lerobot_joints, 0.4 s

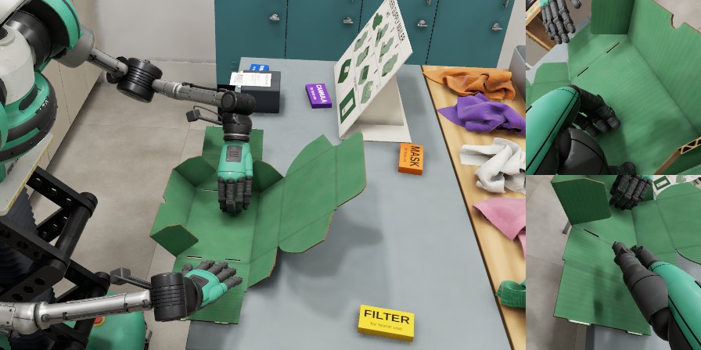R joints 25 49 -12 91 91 -81 -62, 470 -278 822, -3 13 -99, 30 95 11, 30, tips 56 104 74, 27 143 96, 4 153 102, -18 145 97, -40 123 85. L joints 46 29 -41 91 74 -79 -51, 488 63 817, 0 -1 -100, -2 100 -1, 44, tips 17 -16 124, 20 -74 125, 4 -77 125, -13 -78 122, -28 -81 109. Torso joints 236. Base. Camera 638 -1042 1719, -5 80 -60, 100 8 2
{"right_j1.pos": 24.7, "right_j2.pos": 48.7, "right_j3.pos": -12.5, "right_j4.pos": 91.2, "right_j5.pos": 90.9, "right_j6.pos": -81.1, "right_j7.pos": -62.3, "right_grip.pos": 31, "right_thumb_x.pos": 55.8, "right_thumb_y.pos": 103.7, "right_thumb_z.pos": 74.0, "right_index_x.pos": 27.0, "right_index_y.pos": 143.1, "right_index_z.pos": 96.5, "right_middle_x.pos": 4.2, "right_middle_y.pos": 153.4, "right_middle_z.pos": 102.1, "right_ring_x.pos": -17.7, "right_ring_y.pos": 144.7, "right_ring_z.pos": 97.2, "right_little_x.pos": -40.2, "right_little_y.pos": 122.8, "right_little_z.pos": 85.0, "left_j1.pos": 45.5, "left_j2.pos": 28.8, "left_j3.pos": -40.9, "left_j4.pos": 90.7, "left_j5.pos": 74.3, "left_j6.pos": -79.4, "left_j7.pos": -51.4, "left_grip.pos": 46, "left_thumb_x.pos": 16.9, "left_thumb_y.pos": -15.9, "left_thumb_z.pos": 123.8, "left_index_x.pos": 20.4, "left_index_y.pos": -73.8, "left_index_z.pos": 124.9, "left_middle_x.pos": 4.3, "left_middle_y.pos": -76.9, "left_middle_z.pos": 125.0, "left_ring_x.pos": -12.6, "left_ring_y.pos": -78.4, "left_ring_z.pos": 121.9, "left_little_x.pos": -27.8, "left_little_y.pos": -80.6, "left_little_z.pos": 109.4, "t1.pos": 235.9, "forward.pos": 0.0, "left.pos": 0.0, "turn_left.pos": 0.0}

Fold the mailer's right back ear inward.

{"right_j1.pos": 41.5, "right_j2.pos": 38.7, "right_j3.pos": -17.9, "right_j4.pos": 63.3, "right_j5.pos": 86.1, "right_j6.pos": -79.5, "right_j7.pos": -75.9, "right_grip.pos": 30, "right_thumb_x.pos": 56.2, "right_thumb_y.pos": 103.6, "right_thumb_z.pos": 74.0, "right_index_x.pos": 27.1, "right_index_y.pos": 143.3, "right_index_z.pos": 96.8, "right_middle_x.pos": 4.3, "right_middle_y.pos": 153.4, "right_middle_z.pos": 102.0, "right_ring_x.pos": -18.4, "right_ring_y.pos": 144.9, "right_ring_z.pos": 97.7, "right_little_x.pos": -40.2, "right_little_y.pos": 122.8, "right_little_z.pos": 85.0, "left_j1.pos": 44.9, "left_j2.pos": 28.6, "left_j3.pos": -41.1, "left_j4.pos": 89.6, "left_j5.pos": 74.4, "left_j6.pos": -78.7, "left_j7.pos": -52.6, "left_grip.pos": 46, "left_thumb_x.pos": 14.9, "left_thumb_y.pos": -17.4, "left_thumb_z.pos": 124.0, "left_index_x.pos": 20.5, "left_index_y.pos": -76.3, "left_index_z.pos": 125.4, "left_middle_x.pos": 4.3, "left_middle_y.pos": -77.8, "left_middle_z.pos": 125.6, "left_ring_x.pos": -12.7, "left_ring_y.pos": -78.5, "left_ring_z.pos": 121.8, "left_little_x.pos": -27.7, "left_little_y.pos": -80.9, "left_little_z.pos": 109.2, "t1.pos": 235.5, "forward.pos": 0.0, "left.pos": 0.2, "turn_left.pos": 0.0}
